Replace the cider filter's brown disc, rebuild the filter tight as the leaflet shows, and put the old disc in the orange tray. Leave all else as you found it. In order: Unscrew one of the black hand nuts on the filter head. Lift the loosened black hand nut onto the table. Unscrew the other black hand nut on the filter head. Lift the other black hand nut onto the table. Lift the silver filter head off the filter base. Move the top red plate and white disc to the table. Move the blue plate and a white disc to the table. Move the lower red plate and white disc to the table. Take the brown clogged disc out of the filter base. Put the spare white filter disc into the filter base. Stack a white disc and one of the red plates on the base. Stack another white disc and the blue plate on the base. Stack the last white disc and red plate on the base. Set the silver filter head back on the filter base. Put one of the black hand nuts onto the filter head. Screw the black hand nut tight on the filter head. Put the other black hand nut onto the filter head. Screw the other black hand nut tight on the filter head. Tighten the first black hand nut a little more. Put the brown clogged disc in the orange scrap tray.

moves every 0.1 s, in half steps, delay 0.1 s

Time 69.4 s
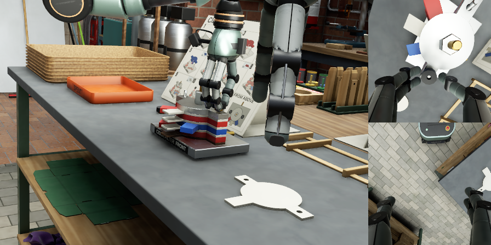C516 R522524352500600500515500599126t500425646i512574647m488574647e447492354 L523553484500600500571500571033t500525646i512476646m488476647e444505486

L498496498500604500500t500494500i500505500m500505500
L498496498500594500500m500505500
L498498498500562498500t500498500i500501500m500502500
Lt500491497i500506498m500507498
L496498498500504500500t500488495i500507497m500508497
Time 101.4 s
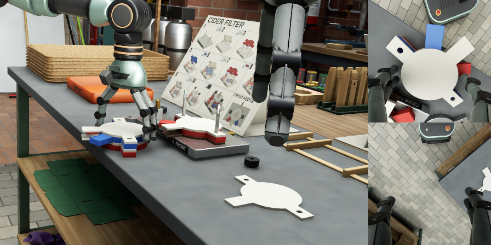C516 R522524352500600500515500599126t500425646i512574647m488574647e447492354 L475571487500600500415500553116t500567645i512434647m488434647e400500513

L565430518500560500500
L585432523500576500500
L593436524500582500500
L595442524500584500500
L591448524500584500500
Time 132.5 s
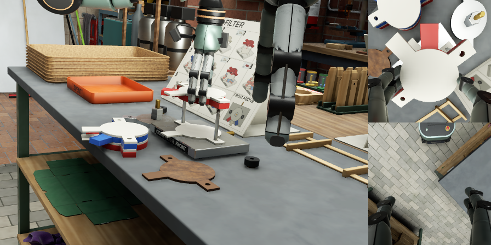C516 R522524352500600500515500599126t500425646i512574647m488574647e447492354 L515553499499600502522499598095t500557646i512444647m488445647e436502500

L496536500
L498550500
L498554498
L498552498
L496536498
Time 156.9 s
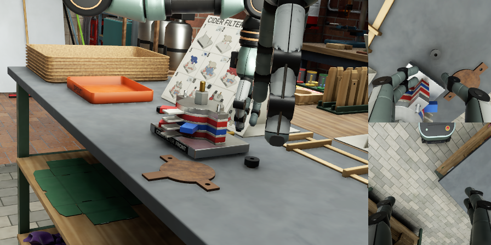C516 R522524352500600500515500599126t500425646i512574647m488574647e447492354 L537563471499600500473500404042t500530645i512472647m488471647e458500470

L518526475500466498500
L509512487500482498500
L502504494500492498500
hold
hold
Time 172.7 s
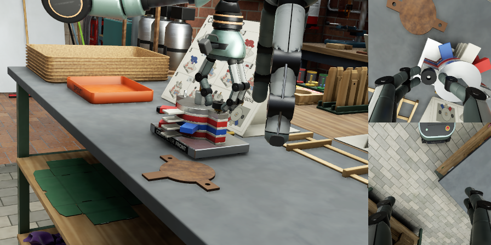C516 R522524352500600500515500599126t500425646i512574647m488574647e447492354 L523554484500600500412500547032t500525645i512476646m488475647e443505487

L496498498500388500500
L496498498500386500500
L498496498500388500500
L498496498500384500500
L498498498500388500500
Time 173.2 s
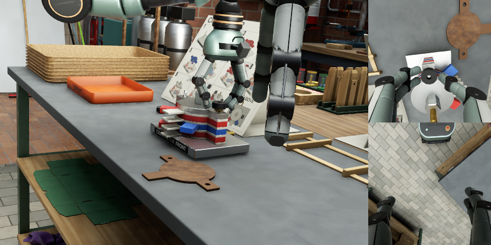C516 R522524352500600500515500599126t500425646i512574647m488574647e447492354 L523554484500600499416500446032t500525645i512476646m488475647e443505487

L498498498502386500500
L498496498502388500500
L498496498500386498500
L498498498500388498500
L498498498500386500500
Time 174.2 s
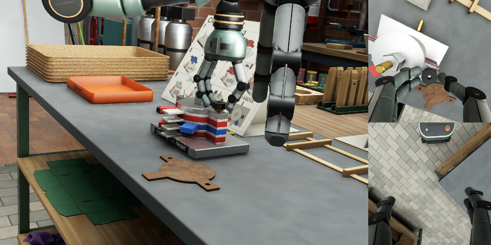C516 R522524352500600500515500599126t500425646i512574647m488574647e447492354 L523553484500600500588500452027t500523645i512478646m488479647e444505486

L498498500500460500500t500496499i500502499m500503499
Lt500486495i500510497m500510496
Lt500479490i500515494m500516493
Lt500480491m500515494
L496496500502510500500t500480491i500514495m500516494
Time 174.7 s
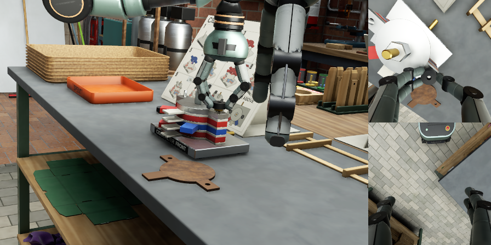C516 R522524352500600500515500599126t500425646i512574647m488574647e447492354 L523554484500600500595500469019t500519644i512483645m488482645e444505486

L496494498502538500500t500479491i500514495m500517494
L496496498500570500500t500477490i500516495m500518494
L496496500498594500500
L496496500500608498500t500479491i500515495m500517494
L496496500500614498500t500480491i500514495m500516494
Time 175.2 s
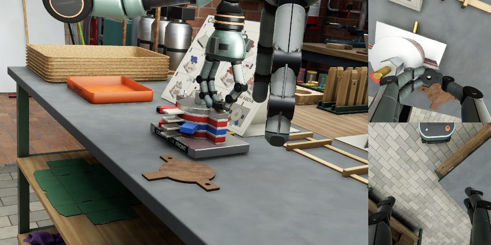C516 R522524352500600500515500599126t500425646i512574647m488574647e447492354 L523554484500600500554500416019t500519644i512484645m488483646e444505486

L496496498500614500500t500483493i500511496m500513495
L496496500500612500500t500484494i500510496m500512496
L496496500500612500500t500485495i500509497m500511497
L496496500500612500500t500486495
L496496500500614500500t500487495i500508497m500509497
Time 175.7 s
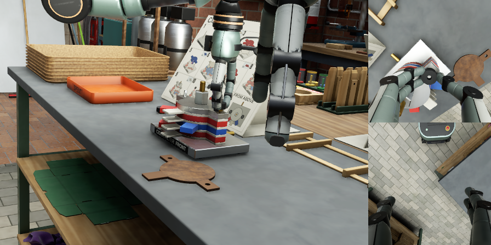C516 R522524352500600500515500599126t500425646i512574647m488574647e447492354 L523554484500600500453500412020t500520645i512483646m488482646e443505486

L496498500500614500500t500488496i500507498
L496498500500614500500t500490496i500505498m500507497
L496496500500610500500t500491497m500507498
L496496500500612500500m500507498
L498498500500612500500t500490497i500507498
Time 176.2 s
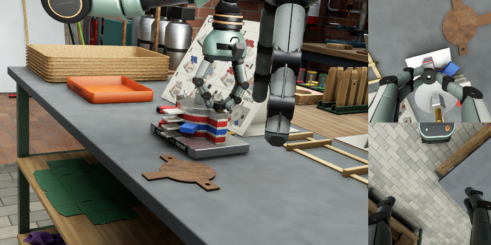C516 R522524352500600500515500599126t500425646i512574647m488574647e447492354 L523554484500600500400500500021t500520645i512482646m488481646e443505487

L498498500500610500500t500490496m500509497
L498496500500614500500
L498498500500614500500
L498498500500616500500
L498496500500614500500
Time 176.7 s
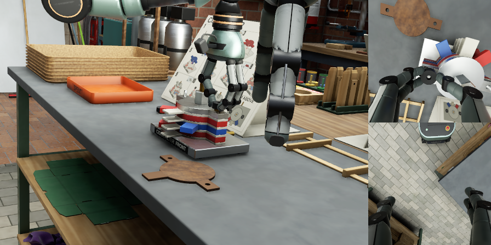C516 R522524352500600500515500599126t500425646i512574647m488574647e447492354 L523554484500600500450500587020t500519645i512482646m488481646e443505487

L498496498500614500500
L498498498502614500500
L498498498502612500500
L498496498500612500500
L498496498500614500500
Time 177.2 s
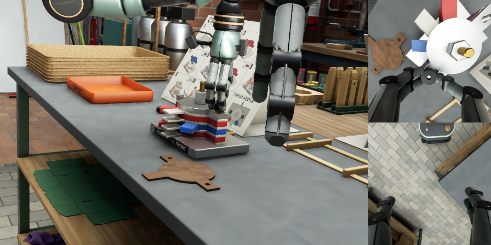C516 R522524352500600500515500599126t500425646i512574647m488574647e447492354 L523554484500600500552500585020t500520645i512483646m488482646e444505486

L498498498500612500500
L498496498500610500500t500492497i500506498m500507498
L496496498500586500500t500497499i500502499m500502499
L496498498500556498500t500501500i500499500m500499500
L498498500500510498500t500502500i500498500m500498500
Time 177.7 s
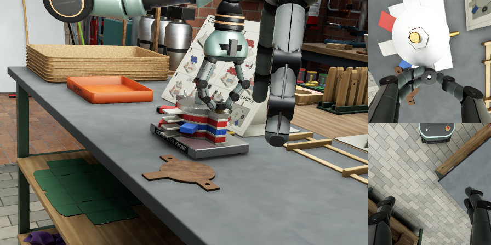C516 R522524352500600500515500599126t500425646i512574647m488574647e447492354 L523554484500600500598500517022t500521645i512482646m488481646e444505486

L498496500500468500500t500503500i500496500m500496500
L496496500500428500500t500503500
L496498498500400500500t500501500
L498498498500390500500t500501500i500497500m500498500
L498498500500390500500t500501500
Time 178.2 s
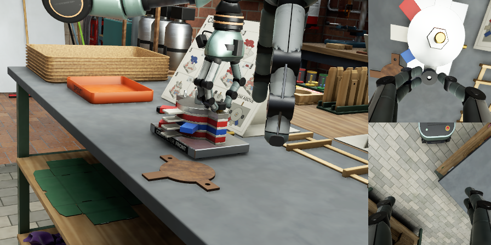C516 R522524352500600500515500599126t500425646i512574647m488574647e447492354 L523554484500600500565500576029t500524645i512478646m488477646e444505486

L496496500500388500500
L496496500500386500500t500501500m500499500
L496498498500388500500i500499500
L496498498500386500500
L496498498500386500500
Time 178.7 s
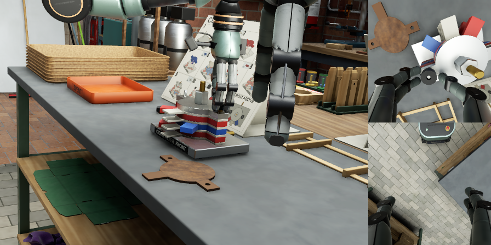C516 R522524352500600500515500599126t500425646i512574647m488574647e447492354 L523554484500600499465500594032t500525645i512476646m488476646e443505487

L496496498500386500500
L498496498500386500500
L498498498500390500500
L496498498500390500500
L496498498500386500500
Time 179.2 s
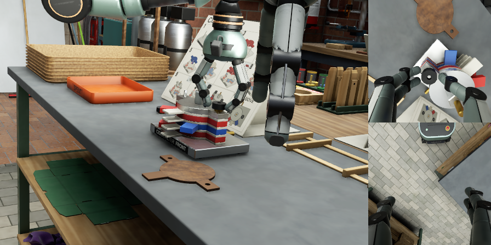C516 R522524352500600500515500599126t500425646i512574647m488574647e447492354 L523554484500600499401500515032t500525645i512476646m488476646e443505487

L498496498500386500500
L498496498500386500500
L498496498500386500500
L498498498500386500500
L498498498500386500500
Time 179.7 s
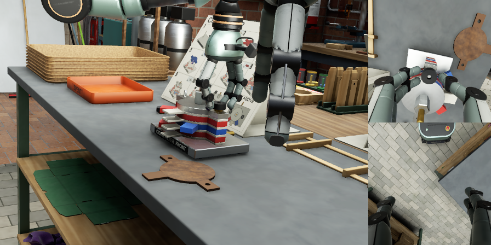C516 R522524352500600500515500599126t500425646i512574647m488574647e447492354 L523554484500600500439500421032t500525645i512476646m488476646e443505487

L498498498500388500500
L498496498500386500500
L498496498502388500500
L498496498502388500500
L498498498500386500500
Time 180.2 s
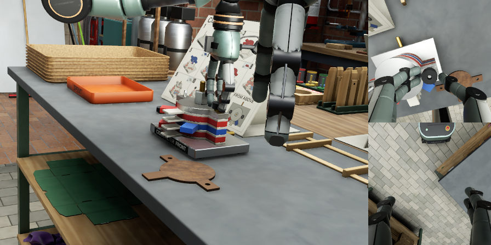C516 R522524352500600500515500599126t500425646i512574647m488574647e447492354 L523554484500600500540500409032t500525645i512476646m488476646e444505486

L498498500500390500500t500499500i500501500m500502500
L498498500500400500500t500496500i500503500m500505500
L498496500500414500500
L498496500500448500500t500496500i500503500m500504500
L498498498500480500500i500503500
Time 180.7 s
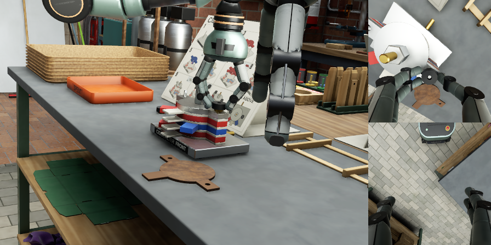C516 R522524352500600500515500599126t500425646i512574647m488574647e447492354 L523554484500600500594500467025t500522645i512478646m488480646e444505486

L498498498i500500501
Lt500490497i500506499m500507498
Lt500483493i500512496m500513495
L496498500500526498500t500485494i500510496m500511496
L496496500500558498500i500510497m500511497
L496496500502584500500t500487495i500509497m500510497
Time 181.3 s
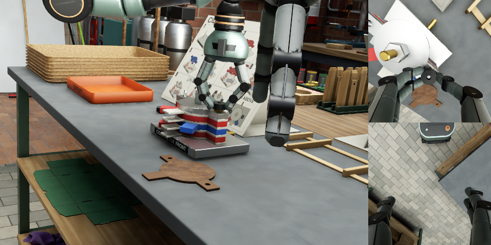C516 R522524352500600500515500599126t500425646i512574647m488574647e447492354 L523554484500600500590500456019t500519644i512482645m488483646e444505486

L496496498502604500500t500485494m500511496
L496496498500612500500i500510497
L496496500500614500500
L496496500500612500500t500487495i500508498m500510497
L496496500500612500500
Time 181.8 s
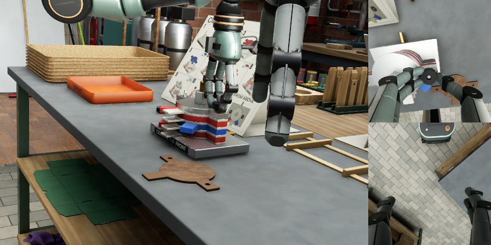C516 R522524352500600500515500599126t500425646i512574647m488574647e447492354 L523554484500600500512500401019t500519645i512482646m488483646e444505486

L496496500500614500500t500488496i500507498m500509497
L496496500500612500500m500508497
L496496500500614500500t500489497i500506498
L498498500498612500500t500490497m500507498
L498498500498612500500t500491497i500505498
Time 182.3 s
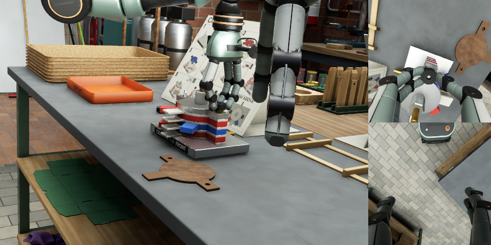C516 R522524352500600500515500599126t500425646i512574647m488574647e447492354 L523554484500600500419500442020t500519645i512481646m488483646e443505486

L498496500500610498500t500492497i500504498m500506498
L498498500500612498500t500494498i500503499m500505499
L498498500500612500500m500504499
L498498500500614500500m500505499
L498498500500614500500m500505498
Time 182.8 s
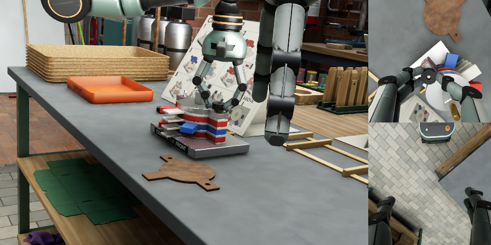C516 R522524352500600500515500599126t500425646i512574647m488574647e447492354 L523554484500600499409500542021t500519645i512481646m488482646e443505487

L498498500500614500500
L498498498500610500500
L498498498500614500500
L498498498500612500500t500493498i500505499
L498496498500612500500t500492497m500506498
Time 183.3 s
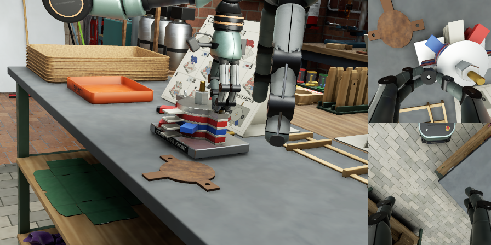C516 R522524352500600500515500599126t500425646i512574647m488574647e447492354 L523554484499600499493500600021t500519645i512481646m488482646e444505486

L498496498500614498500
L498498498500614498500t500493498i500504499
L496498498500612500500
L496498498500614500500t500494498
L496498498500596500500t500497499i500502500m500503500
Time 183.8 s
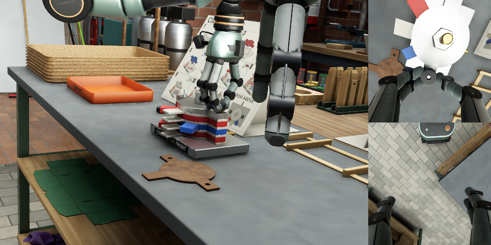C516 R522524352500600500515500599126t500425646i512574647m488574647e447492354 L523554484500600500584500554020t500519645i512481646m488482646e444505486

L496498498500568500500t500500499i500499500m500499500
L496498498500528500500t500501500i500498500m500498500
L496498500500484500500t500502500i500497500m500497500
L498496500502442500500t500503500i500496500m500496500
L498496500502410500500
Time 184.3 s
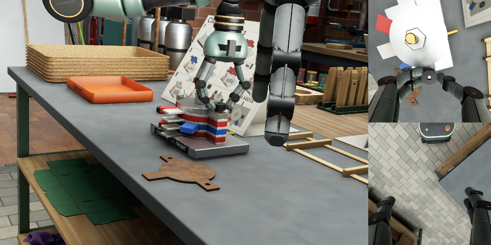C516 R522524352500600500515500599126t500425646i512574647m488574647e447492354 L523554484499600500596501529026t500522645i512479646m488480646e444505486

L498496498500394498500t500502500
L496498500500388498500m500498500
L496498500500384500500t500501500m500498500
L496496498500386500500t500501500i500499500
L498496498500386500500
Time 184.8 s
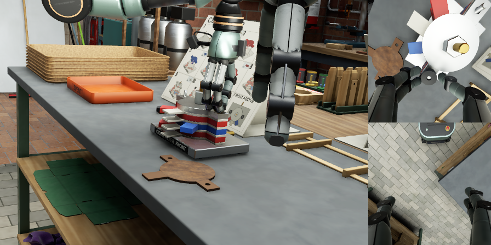C516 R522524352500600500515500599126t500425646i512574647m488574647e447492354 L523554484500600500526500596031t500525645i512476646m488477646e444505486

L496498498500386500500
L496498500500388500500
L496498500500388500500
L498496498500388500500
L498496498500386500500
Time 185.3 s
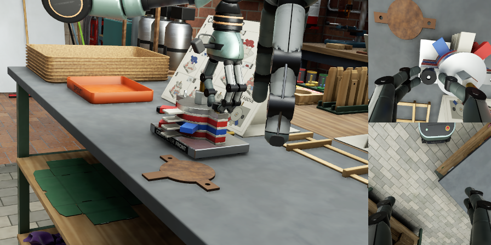C516 R522524352500600500515500599126t500425646i512574647m488574647e447492354 L523554484500600500428500569032t500525645i512475646m488476646e444505487

L496498498500388500500
L496498498500388500500
L498496498500386500500
L498496498502388500500
L498498498502388500500
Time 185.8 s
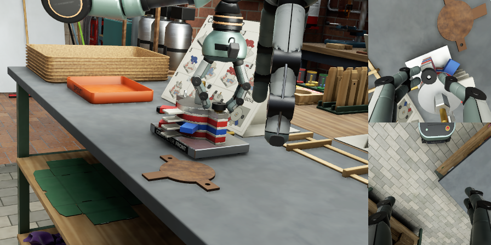C516 R522524352500600500515500599126t500425646i512574647m488574647e447492354 L523554484500600499404500471032t500525645i512475646m488476646e443505486

L498498496500386500500
L498498496500386498500
L498496498500386498500
L498496498500386500500
L498498500500388500500
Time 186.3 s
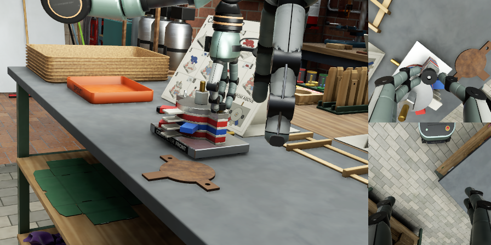C516 R522524352500600500515500599126t500425646i512574647m488574647e447492354 L523554484500600500480500402032t500525645i512475646m488476646e444505486

L498498498500390500500
L498498498500388500500
L498496498500388500500
L498496500500394500500t500495500i500505500m500505500
L498496500500406500500
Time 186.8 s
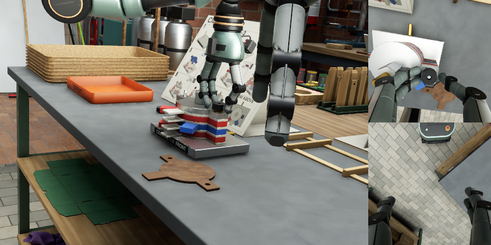C516 R522524352500600500515500599126t500425646i512574647m488574647e447492354 L523554484500600500575500434032t500525645i512476646m488476646e444505486

L498498500500448500500i500505500
L498498500500508500500t500497499i500502499
L496498498502558500500t500490497i500506498m500506498
L496498498502592500500t500489496i500508497m500508497
L496496498500608500500i500507498
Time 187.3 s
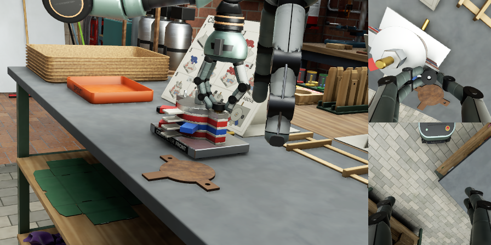C516 R522524352500600500515500599126t500425646i512574647m488574647e447492354 L523554484500600500577500437021t500519645i512481646m488482646e444505486

L496496500500612500500t500490496i500507498
L496496500500614500500t500488495i500509497m500509497
L496496500500614500500t500486495i500509497m500510497
L496496500500612500500t500486494
L496496500500612500500t500485494i500511497m500511496
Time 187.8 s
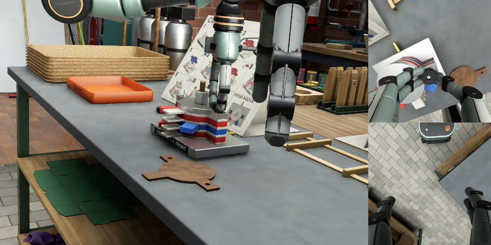C516 R522524352500600500515500599126t500425646i512574647m488574647e447492354 L523554484500600500482500402019t500519645i512482645m488483646e444506486

L496496500500612500500i500510497
L496496500498612500500t500486495m500510497
L496496500498612500500
L498496500500614500500t500487495i500509497m500509497
L498496500500612500500t500489496i500508498
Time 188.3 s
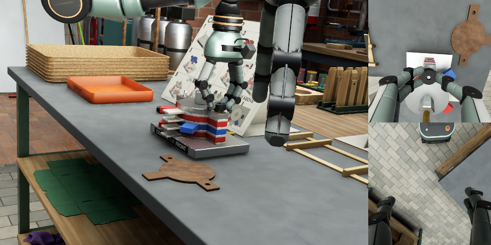C516 R522524352500600500515500599126t500425646i512574647m488574647e447492354 L523554484500600500405500468019t500519645i512482646m488482646e443505486

L498496500500612500500i500507498m500508497
L498496500500614500500t500490497m500507498
L498496500500598500500t500491497i500507498
L498496500500578500500i500506498
L498496500500548500500t500492497m500506498
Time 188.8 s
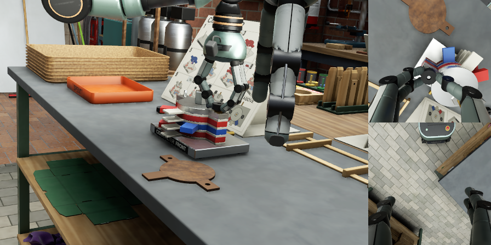C516 R522524352500600500515500599126t500425646i512574647m488574647e447492354 L523554484500600500421500561020t500519645i512482646m488482646e444505486

L498496498500522500500i500505498
Lt500493498i500505499m500505499
hold
hold
Lt500494498i500504499m500504499
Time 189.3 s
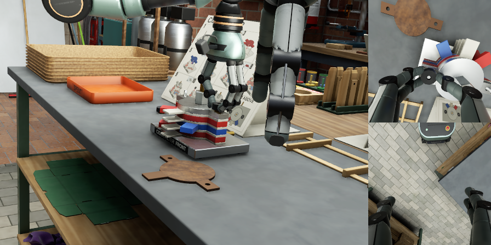C516 R522524352500600500515500599126t500425646i512574647m488574647e447492354 L523554484499600500431500573020t500519645i512482646m488482646e444505486

Lt500495498i500503499m500503499
Lt500496499i500502499
Lt500497499m500502499
L498496500500498498500t500499500i500501500m500501500
L496494500500496498500t500500499i500499500m500499500
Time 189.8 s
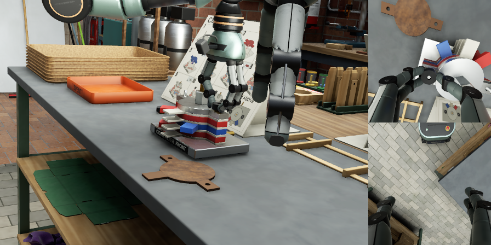C516 R522524352500600500515500599126t500425646i512574647m488574647e447492354 L523554484500600500431500572022t500520646i512481646m488482646e444505487

Lt500501500i500498500m500498500
Lt500503500i500497500m500497500
L498496498t500504500i500496500m500496500
Lt500508500i500491500m500491500
Lt500507500i500493500
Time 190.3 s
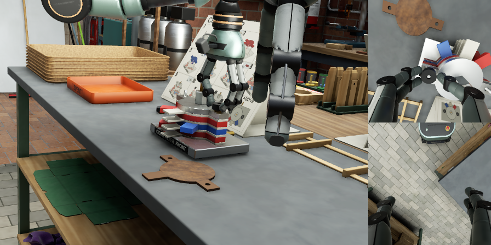C516 R522524352500600500515500599126t500425646i512574647m488574647e447492354 L523554484500600500430500571032t500525645i512476647m488476647e443505487

Lm500495500
hold
hold
L496474502500498500500
L494448508500492500500
L484430531500476500500
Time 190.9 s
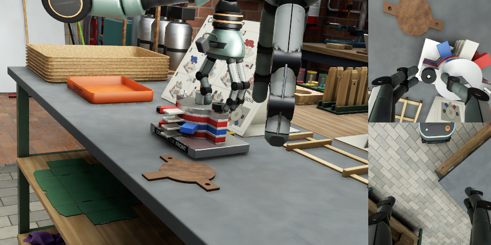C516 R522524352500600500515500599126t500425646i512574647m488574647e447492354 L523550485500600500429500570041t500530646i512471647m488471647e444504489

L472426558500456500500
L460456588500434500500
L453494605500418502500
L451526607498416502500
L453540603500418500500
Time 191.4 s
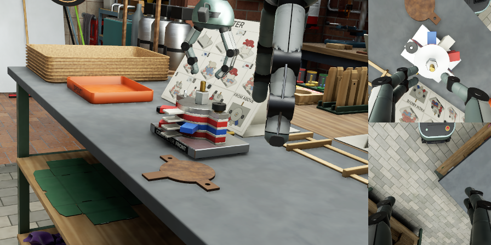C516 R522524352500600500515500599126t500425646i512574647m488574647e447492354 L514541505500600500403500523041t500530646i512471647m488471647e434494511

L454546601500418500500
L454548601500420500500
L456548599500422498500
L454548601502420498500
L454548601502420500500
